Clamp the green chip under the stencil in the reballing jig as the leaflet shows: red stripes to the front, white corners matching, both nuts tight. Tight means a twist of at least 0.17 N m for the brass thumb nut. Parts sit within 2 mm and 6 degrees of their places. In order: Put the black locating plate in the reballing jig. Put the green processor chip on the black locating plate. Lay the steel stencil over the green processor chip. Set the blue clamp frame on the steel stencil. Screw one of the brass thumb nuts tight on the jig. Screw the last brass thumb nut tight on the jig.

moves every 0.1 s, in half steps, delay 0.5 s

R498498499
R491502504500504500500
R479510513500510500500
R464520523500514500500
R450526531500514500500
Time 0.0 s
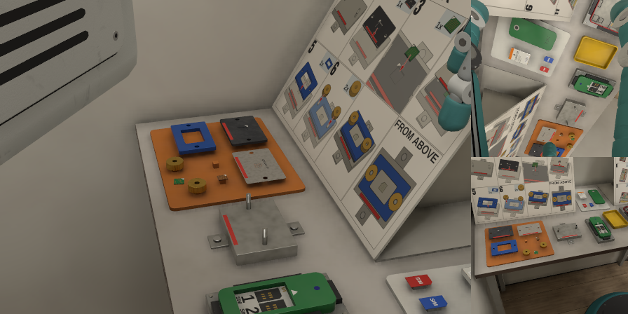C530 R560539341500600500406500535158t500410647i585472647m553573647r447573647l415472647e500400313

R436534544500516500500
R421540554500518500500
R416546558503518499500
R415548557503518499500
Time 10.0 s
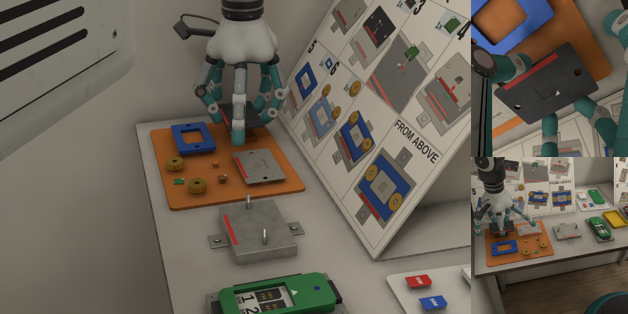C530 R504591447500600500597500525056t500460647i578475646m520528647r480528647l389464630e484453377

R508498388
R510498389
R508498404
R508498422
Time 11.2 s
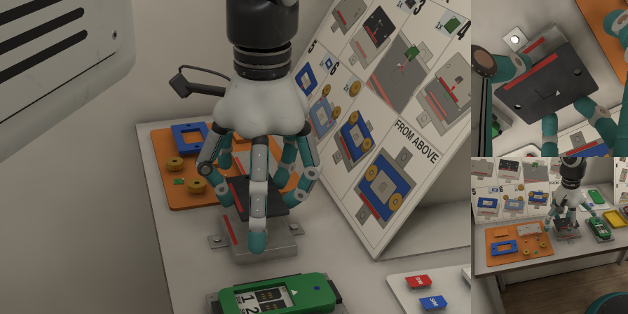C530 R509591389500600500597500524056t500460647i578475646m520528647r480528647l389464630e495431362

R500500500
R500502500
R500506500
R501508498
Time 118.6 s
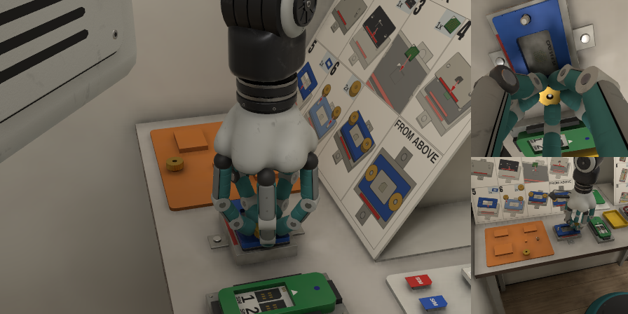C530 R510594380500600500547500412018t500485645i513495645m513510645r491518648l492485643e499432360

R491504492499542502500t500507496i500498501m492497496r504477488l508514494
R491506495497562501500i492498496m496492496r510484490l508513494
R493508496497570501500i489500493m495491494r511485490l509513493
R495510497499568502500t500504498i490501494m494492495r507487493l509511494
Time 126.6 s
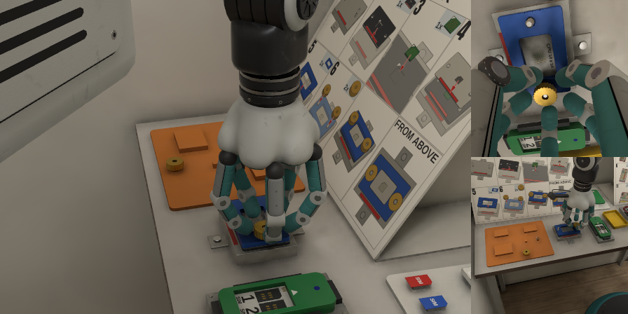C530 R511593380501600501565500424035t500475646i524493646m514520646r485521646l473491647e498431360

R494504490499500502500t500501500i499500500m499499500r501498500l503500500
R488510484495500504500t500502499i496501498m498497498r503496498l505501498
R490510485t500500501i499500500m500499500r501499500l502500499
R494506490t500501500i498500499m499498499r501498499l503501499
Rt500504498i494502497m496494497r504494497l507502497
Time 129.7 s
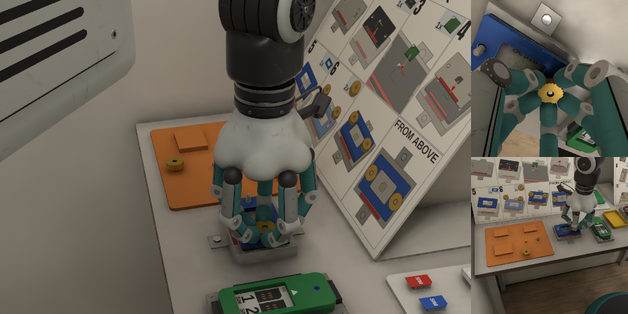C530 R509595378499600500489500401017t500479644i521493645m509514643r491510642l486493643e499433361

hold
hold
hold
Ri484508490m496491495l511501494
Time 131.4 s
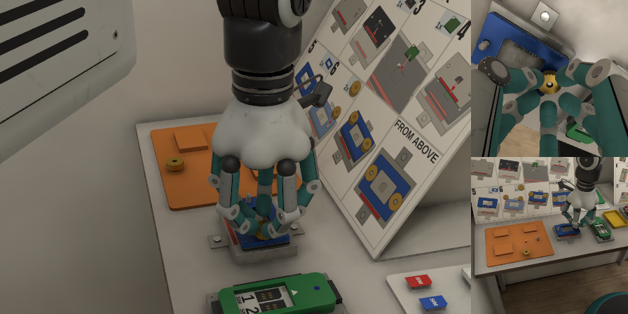C530 R509591378500600500487500401020t500478644i522492645m510515643r490511642l485493643e497430359

R456498565502406501500r499502501l498500501
R458498566500400500500
R458498566500398500500
R458498566502400501500
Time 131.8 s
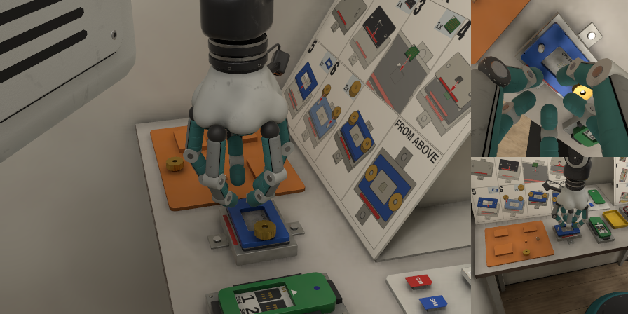C530 R500588391500600500528500404032t500475646i524493646m514520645r486519646l478492646e488428363

R459498564502400501500
R461498561502402501500
R465500554501406503500
R474502543501414503500
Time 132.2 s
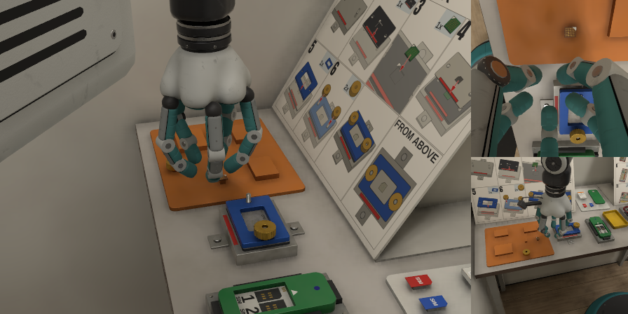C530 R491587407500600499586499449035t500474647i524492647m514521646r485520647l476492647e480431368

R482506529502426501500
R492512514500456500500
R498514503500484500500
hold
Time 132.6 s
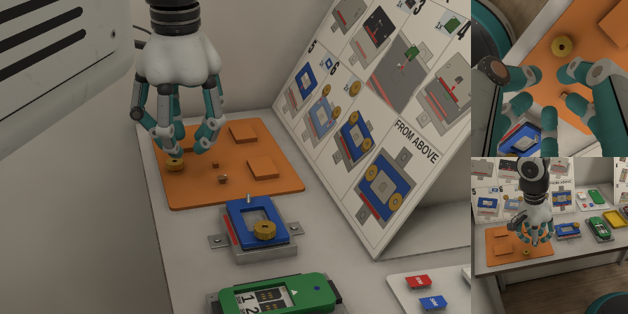C530 R482588420500600500598500520035t500474647i524492647m514521646r485520647l476492647e473436372

R501500498
hold
hold
R501514498
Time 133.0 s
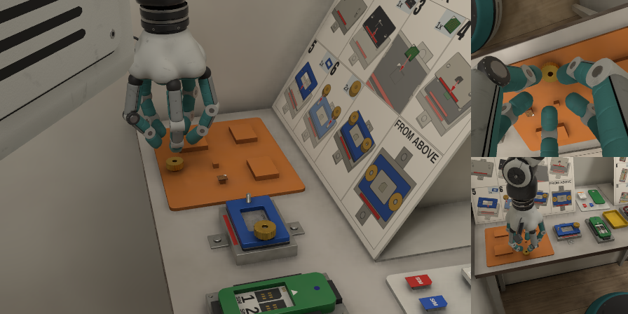C530 R480590425500600499584501554035t500474647i524492647m514521646r485520647l476492647e472439374

R499528497
R499532497
R501528498
R502522497
R501514498
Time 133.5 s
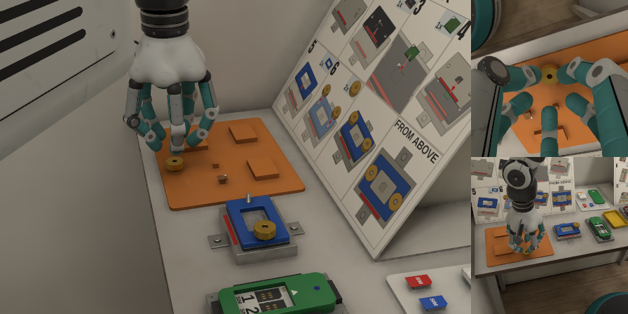C530 R480592425500600500584500554035t500474647i524492647m514521646r485520647l476492647e472441375

R501508498
hold
hold
hold
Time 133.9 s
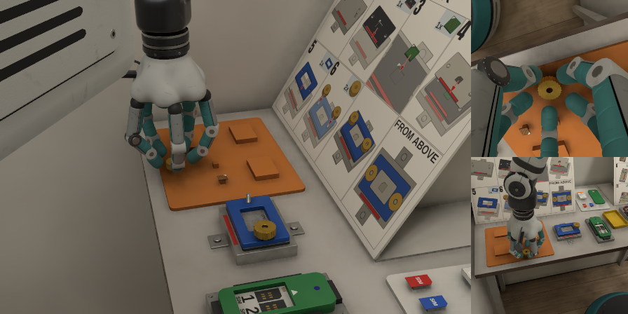C530 R479599425500600500584501553035t500474647i524492647m514521646r485520647l476492647e472446377

hold
Rt500502500i498501500m500499501r501499500l502501500
Rt500505500i495502500m498497501r503496500l505502500
Ri495502500m498496500
Rt500505500i495502500m497495500r503496500l505502500
Rt500505500i494502500m497495500r503496500l505502500
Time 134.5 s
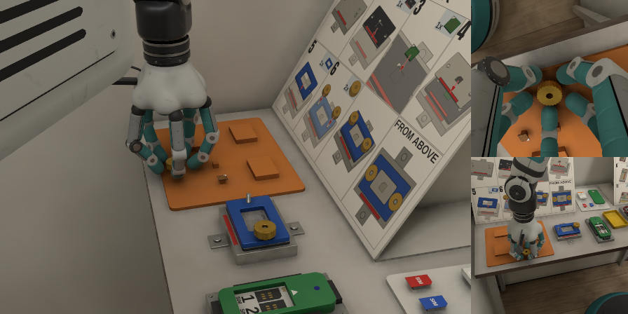C530 R479600425500600500585500553035t500474647i524492647m514521646r485520647l476492647e472447377

Rt500505500i494502500m497495500r503496500l505502500
Rt500501500i499501500m496495500r502498500l501500500
Rt500503498i494502496m497496497r503496497l506502497
Rt500508495i487504492m493490493r507490493l512504493
Rt500513492i481506488m489485488r511485489l518506488
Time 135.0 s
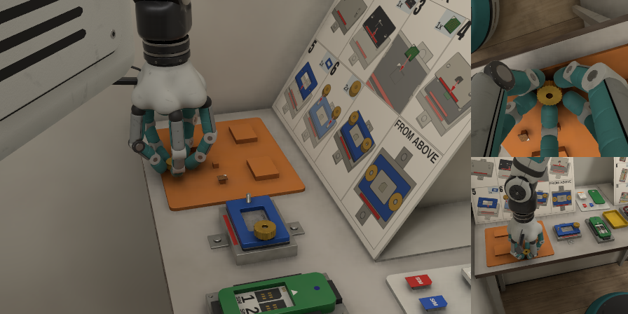C530 R479600425500600500585500553024t500480647i519494647m512517647r488516647l481494647e472447377

Rt500513493i481506489m489485489r511485489l519506488
Rl518506489
Rr510485490
hold
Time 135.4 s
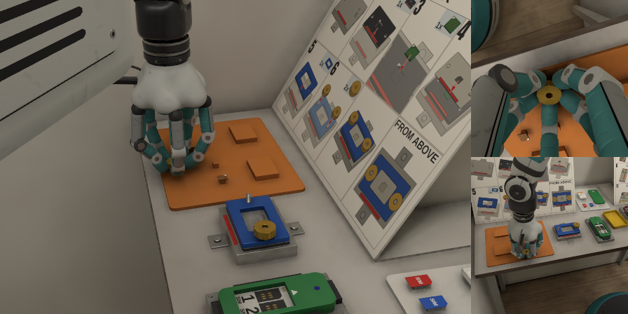C530 R479600425500600500585500553020t500482647i517494647m510514647r489515647l483494647e472447377

Ri482507489m490484489l517507490
R501496498
R501494498
R501490498
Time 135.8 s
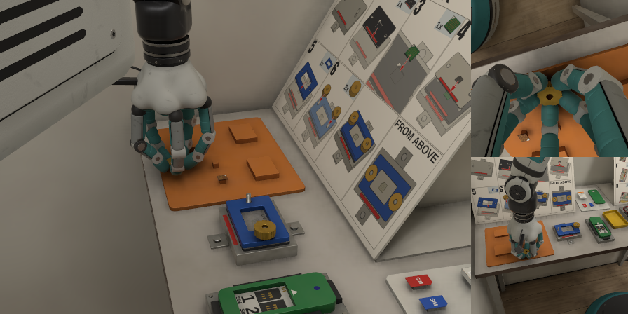C530 R479600425500600500585500553019t500483646i516494647m510514647r490515646l484494646e472447377

R501486498
R502482497
R500478496
R502470497500494500500
R503460495500464500500
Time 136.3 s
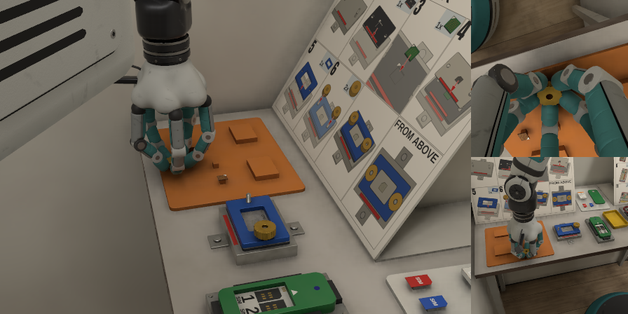C530 R479599425500600500585500553019t500483646i516494647m510514647r490515646l483494646e472446377

R509456489500432500500
R520466477500414500500
R530482467502408501500r509484490
R535492462500406500500
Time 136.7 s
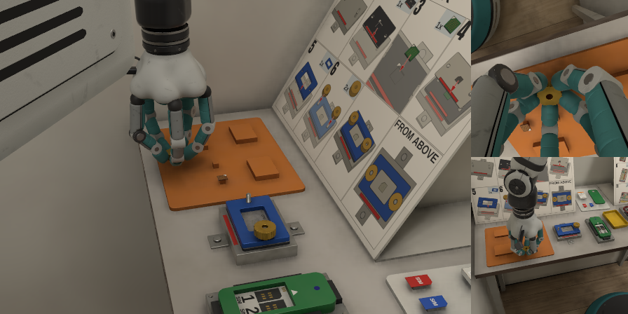C530 R480594425500600500584500555019t500483646i516494647m510514647r490515646l483494646e472442376

R536496461500406500500
R532498463500408500500
R531498465500408500500
R532500463500408500500
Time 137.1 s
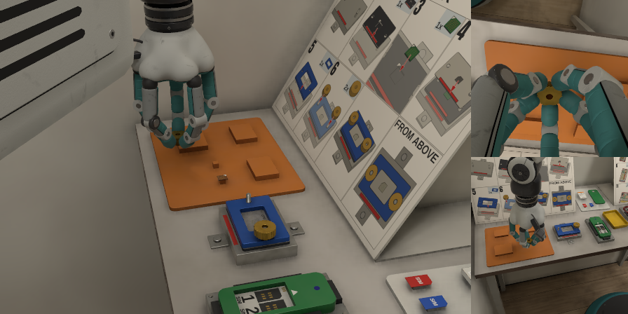C530 R483588421500600500538500593019t500483646i516494647m510514647r490514646l483494646e474435372

R531500462500408500500
R531498465501406498500
R531498465501406498500
R531498465500406500500
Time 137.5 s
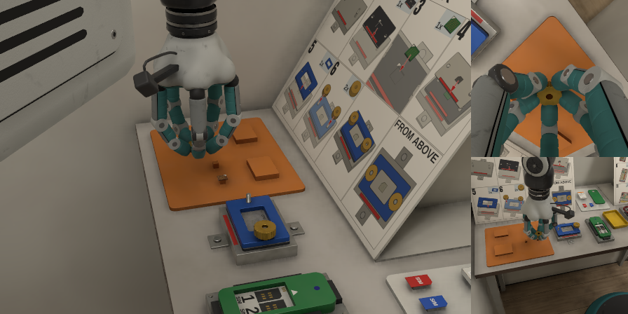C530 R490587413500600500469500595019t500483646i516494647m510514647r489514646l483494646e479433369

R530498464498406499500
R531498465500406500500
R527500469500406500500
R520504477501404498500
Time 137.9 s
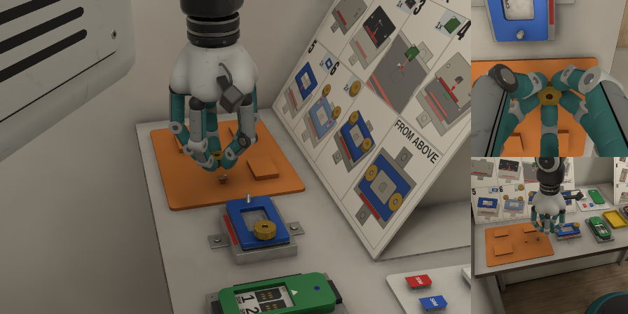C530 R497588405500600500415500552019t500483646i516494647m510514647r489514646l483494646e484431367

R512508484500406500500
R505510491500410500500
R502508497500428500500
R502506497500454500500
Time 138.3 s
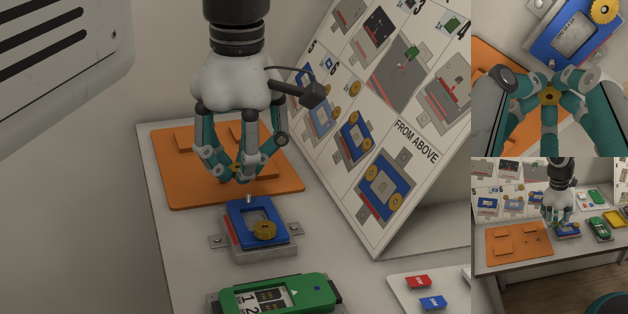C530 R504588398500600500401500483019t500483646i516494647m510514647r489514646l483494646e489430364

R501502498500478500500
R501500498
hold
R501498498502500501500
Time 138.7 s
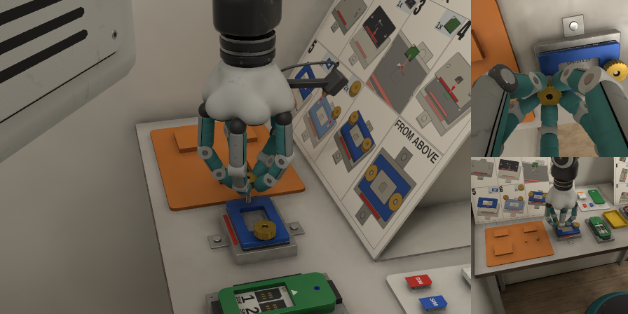C530 R505590396500600500432500427019t500483646i516494647m510514647r489514646l483494646e490432364

hold
hold
R499500497
R499502497
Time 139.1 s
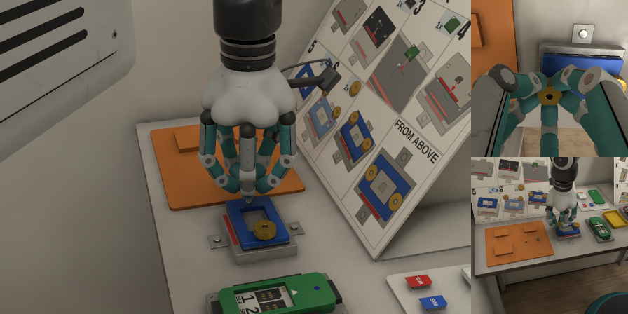C530 R505591396500600500439500420019t500483646i516494647m510514647r489514646l483494646e491432365

R501504498
R501506498
R501506498
R501506498500502500500
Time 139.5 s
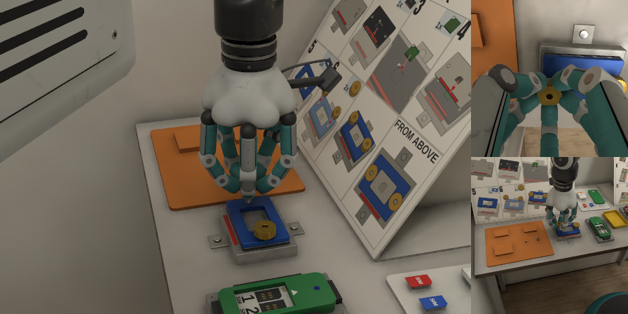C530 R505591396499600500440500420019t500483646i516494647m510514647r489514646l483494646e491432364

R499506497
R499504497
R501502498i482506490m490483489r509484490l517508490
hold
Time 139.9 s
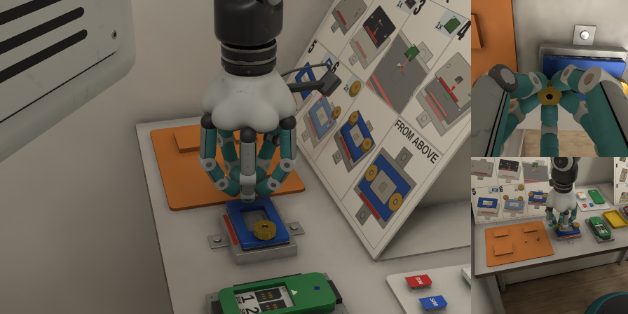C530 R505592396499600500440500420019t500483646i516494647m510514647r489514646l483494646e491433365

hold
hold
R499498497501512498500
R499498497500528500500
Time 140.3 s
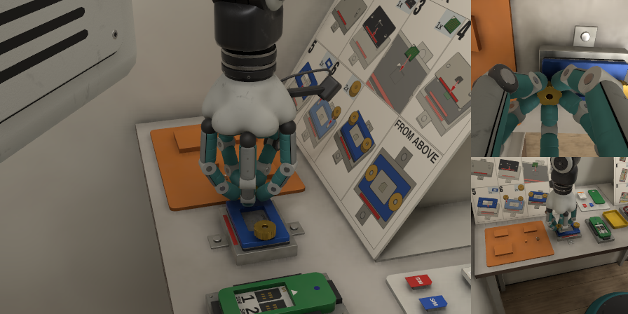C530 R505593396499600500439500421019t500483646i516494647m510514647r489514646l483494646e491435366

R499496497500558500500
R499498497500588500500
R499498497500600500500
R499498497500602500500
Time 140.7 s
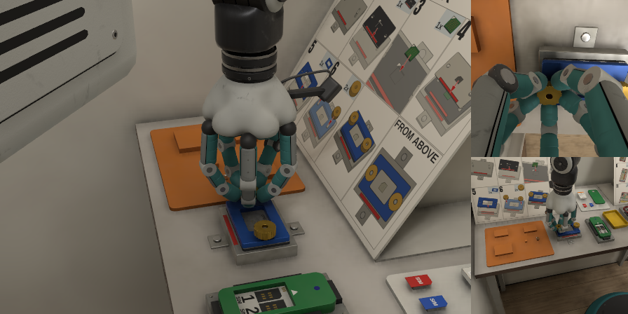C530 R505594396500600500436500423019t500483646i516494647m510514646r489514646l483495647e491435366

R499498497500602500500
R501498498500602500500
R501498498500602500500
R499498497500602500500i483507489m489485489r508484490l518507489
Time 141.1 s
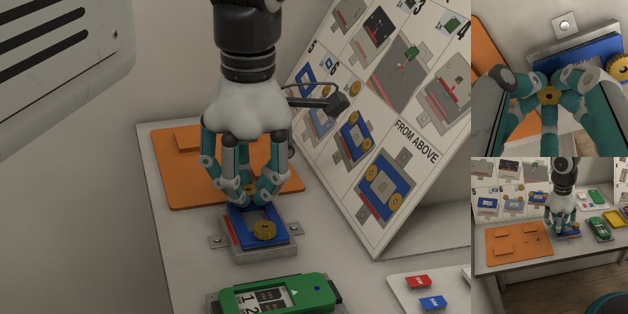C530 R505594396500600500404500471019t500482646i516494647m511513646r490514646l483495647e491435366

R501498498502602501500
R501498498502600501500
R501498498500600500500
R501498498499602502500
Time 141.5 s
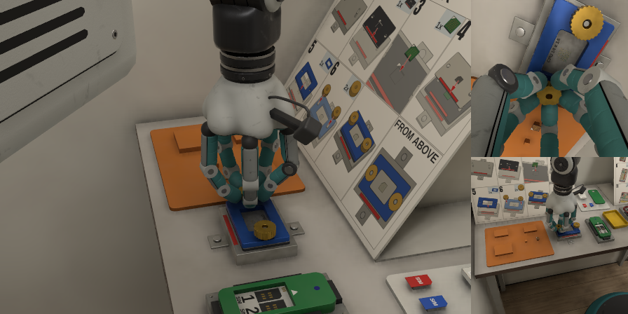C530 R505594396500600500411500546019t500482646i516494647m511513646r490514646l483495647e491435366

R501498498499602502500
R499498497500602500500
R499498497500602500500
R499498497500602500500
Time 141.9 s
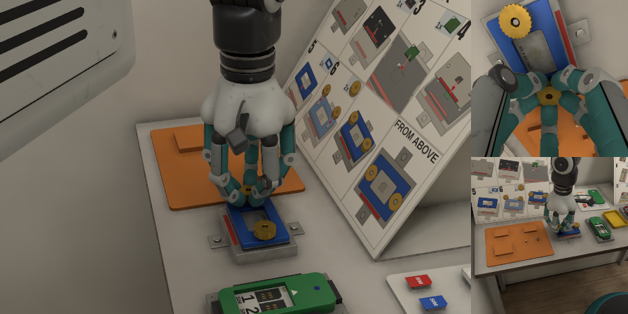C530 R505594396500600500468500595019t500483646i516494647m510514646r489514646l483495647e491435366

R500498496500602500500
R500498496500602500500
R500498496500602500500
R500498496500602500500
